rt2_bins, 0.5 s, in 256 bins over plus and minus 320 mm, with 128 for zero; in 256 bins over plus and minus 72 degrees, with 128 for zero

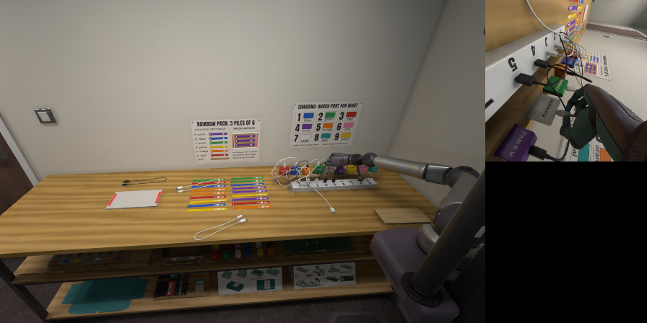R 759 83 119, 87 5 -49, -5 100 1, 1, tips 15 36 105, 18 58 108, 7 45 63, -10 43 56, -22 42 51. Base. Camera -381 621 823, 85 -1 -52, -1 -100 0

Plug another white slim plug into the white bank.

0 129 128 132 128 125 129 226 127 119 132 126 137 132 128 128 131 128 127 132 128 127 130 128 128 128
